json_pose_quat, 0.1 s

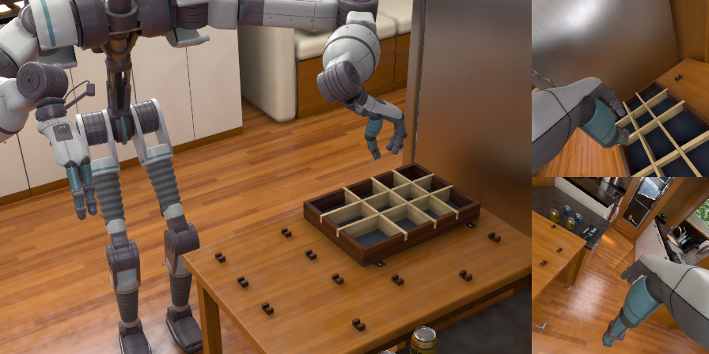R 642 -262 281, 0 0 -100, 100 0 0, 119, tips 21 -14 152, 30 130 154, 6 130 155. L 637 520 187, -2 7 -100, 4 -100 -7, 30, tips 21 -32 153, 30 -83 154, 6 -83 154. Base. Camera 2075 -434 1123, -79 34 -51, 41 91 -3
{"right": {"position": [0.642, -0.262, 0.281], "rotation": [0.000, 0.707, 0.707, 0.000], "gripper": 0.119, "thumb": [0.021, -0.014, 0.152], "index": [0.030, 0.130, 0.154], "middle": [0.006, 0.130, 0.155]}, "left": {"position": [0.637, 0.520, 0.187], "rotation": [0.037, -0.999, -0.019, 0.007], "gripper": 0.030, "thumb": [0.021, -0.032, 0.153], "index": [0.030, -0.083, 0.154], "middle": [0.006, -0.083, 0.154]}, "base": [0.000, 0.000, 0.000]}

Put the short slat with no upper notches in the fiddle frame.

{"right": {"position": [0.642, -0.261, 0.281]}, "left": {"position": [0.636, 0.519, 0.189], "rotation": [0.035, -0.999, -0.019, 0.010]}}
